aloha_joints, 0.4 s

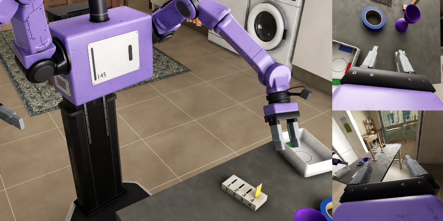R joints 159 2 -70 135 146 -122 82, 385 -469 1150, 96 25 -7, 25 -97 -3, 94. L joints 130 -15 -19 84 -108 42 -82, 691 206 957, 57 -29 -77, -25 -95 18, 53. Torso joints 725. Camera 1065 -595 1585, -64 56 -53, 66 75 0
[2.266, -0.254, -0.323, 1.464, -1.878, 0.736, -1.434, 0.56, 2.767, 0.041, -1.228, 2.348, 2.554, -2.137, 1.435, 1.00, 0.725]

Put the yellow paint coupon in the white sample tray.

[2.350, -0.139, -0.020, 1.594, -1.810, 0.252, -1.363, 0.56, 2.768, 0.038, -1.228, 2.350, 2.554, -2.136, 1.435, 1.00, 0.725]
